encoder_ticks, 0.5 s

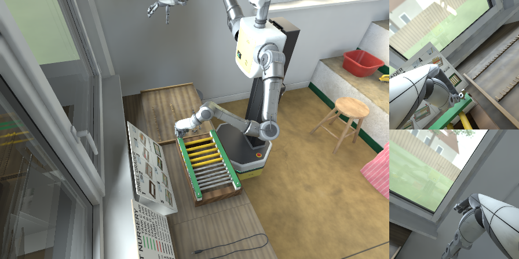R joints -12 128 29 112 -102 43 -115, 589 -354 493, 43 0 -90, 89 -15 43, 104, tips 9 -10 133, 25 112 135, 7 113 135, -11 113 131. L joints 16 49 -17 117 34 -66 27, 636 354 126, 17 -2 -99, -97 19 -17, 0, tips 18 -45 133, 18 -57 135, 7 -49 68, -11 -47 60. Torso joints 730. Base. Camera 810 1207 1101, -20 -66 -73, -96 28 0
1907,3502,2375,3317,891,2535,741,104,9,-10,133,25,112,135,7,113,135,-11,113,131,2231,2606,1852,3376,2429,1294,2360,0,18,-45,133,18,-57,135,7,-49,68,-11,-47,60,730,0,0,2048

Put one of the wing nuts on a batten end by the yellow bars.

1907,3501,2375,3317,891,2535,741,104,9,-10,133,25,112,135,7,113,135,-11,113,131,2232,2604,1850,3369,2428,1299,2358,0,20,-81,113,27,-16,108,7,-48,68,-11,-47,60,730,0,0,2048
